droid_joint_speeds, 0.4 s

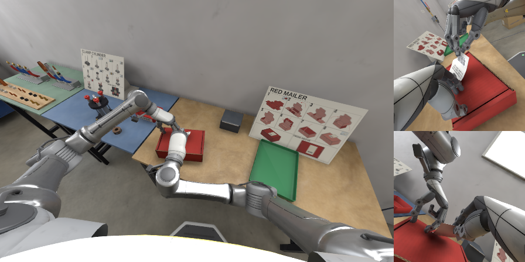R joints 32 2 -79 97 -53 -97 83, 512 125 159, 73 -4 -69, 69 -4 73, 0, tips 18 46 134, 25 56 136, 6 56 134, -11 47 60. L joints 34 47 -32 104 86 -77 -47, 583 209 96, 1 -2 -100, 0 100 -2, 34, tips 14 -26 134, 26 -76 135, 7 -76 135, -11 -44 72. Torso joints 777. Base. Head 6 50. Camera 131 10 671, 64 7 -77, 11 -99 0

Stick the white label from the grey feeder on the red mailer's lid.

[0.07, 0.04, -0.08, -0.13, -0.27, 0.04, 0.15, 0.99, 0.000, 0.000, 0.000, 0.000, 0.000, 0.000, 0.000, 0.000, 0.000, 0.000, 0.000, 0.000, 0.00, 0.00, 0.00, 0.00, 0.00, 0.00, 0.00, 0.62, 0.000, 0.000, 0.000, 0.000, 0.000, 0.000, 0.000, 0.000, 0.000, 0.000, 0.000, 0.000, 0.000, 0.000, 0.000, 0.000, 0.00, 0.00]
